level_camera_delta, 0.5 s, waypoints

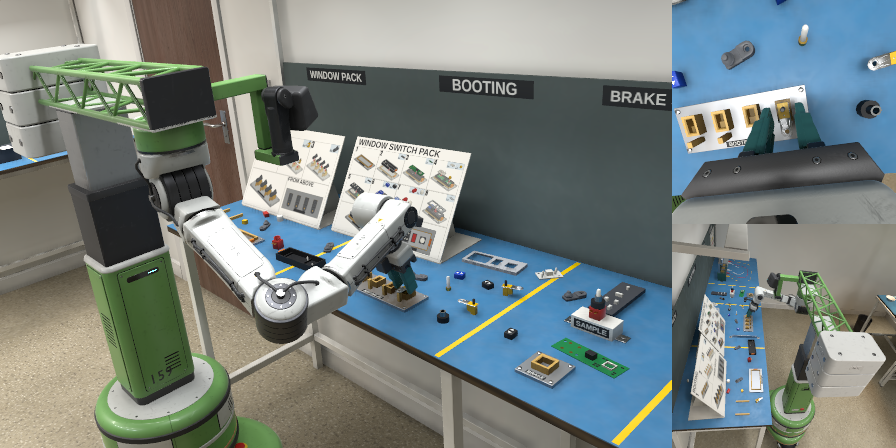R 95 686 1311, 27 93 23, 65 0 -76, 31. Base. Camera 1581, -4 37 93, 100 10 0

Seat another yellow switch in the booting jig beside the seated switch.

R506450495498512502505
